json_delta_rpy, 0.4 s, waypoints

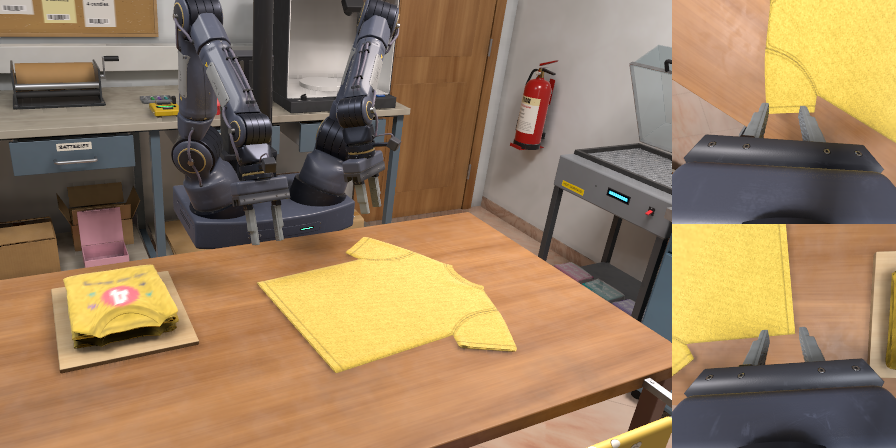R 460 -162 108, 41 3 -91, 7 -100 0, 43. L 380 130 109, 23 16 -96, 50 -87 -2, 43. Base. Camera 1524 -568 672, -80 43 -42, 44 90 7

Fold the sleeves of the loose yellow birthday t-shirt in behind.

{"right": {"position": {"x": 12.9, "y": 6.4, "z": -62.3}, "rotation": {"roll": 0.2, "pitch": -5.5, "yaw": 1.0}, "grip": 0.33}, "left": {"position": {"x": -9.3, "y": -3.2, "z": -64.1}, "rotation": {"roll": 0.9, "pitch": -3.8, "yaw": 6.5}, "grip": 0.33}}
